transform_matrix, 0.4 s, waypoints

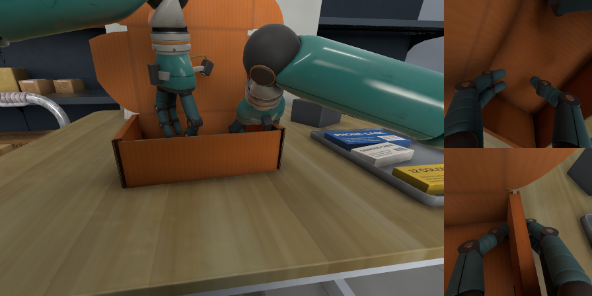R 628 -134 29, 72 -14 -68, 0 -98 19, 8, tips 0 -22 144, 12 3 148, -12 3 146. L 571 32 52, 16 0 -99, -81 -58 -13, 40, tips 0 29 146, 12 -28 146, -12 -28 146. Base. Head -6 22. Camera 182 -10 176, 92 -10 -37, -10 -99 0
right matrix: 0.691 -0.004 0.723 0.628 0.138 -0.981 -0.138 -0.134 0.709 0.195 -0.677 0.029; gripper: 0.008; thumb: 0.000 -0.022 0.144; index: 0.012 0.003 0.148; middle: -0.012 0.003 0.146
left matrix: 0.572 -0.805 0.157 0.571 -0.815 -0.579 -0.003 0.032 0.093 -0.126 -0.988 0.052; gripper: 0.040; thumb: 0.000 0.029 0.146; index: 0.012 -0.028 0.146; middle: -0.012 -0.028 0.146
base: 0.000 0.000 0.000
head: -0.104 0.383

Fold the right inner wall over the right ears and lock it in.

right matrix: 0.698 -0.064 0.713 0.628 0.096 -0.979 -0.182 -0.133 0.710 0.195 -0.677 0.030; gripper: 0.000; thumb: 0.000 -0.015 0.142; index: 0.012 -0.006 0.144; middle: -0.012 -0.003 0.144
left matrix: 0.572 -0.805 0.157 0.571 -0.815 -0.580 -0.003 0.032 0.094 -0.126 -0.988 0.052; index: 0.012 -0.029 0.146; middle: -0.012 -0.029 0.146
